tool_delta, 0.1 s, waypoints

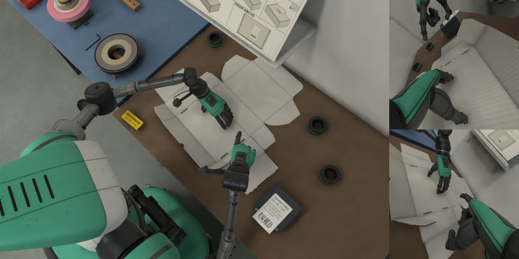R 41 1073 306, 6 100 5, 21 -6 98, 56, tips 16 21 107, 26 140 100, 6 44 74, -10 40 66, -21 39 60. L -45 1167 512, 2 100 1, -74 1 67, 96, tips 16 7 124, 21 -106 124, 4 -106 125, -13 -107 122, -28 -104 102. Base. Camera 1183, -10 92 37, 99 11 0

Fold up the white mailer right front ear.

R502490500507501492499t500500500i500501499m500500500r500500500l500500501 L504504513496502501488t500499500i500500500m502509503r500500500 B500500500
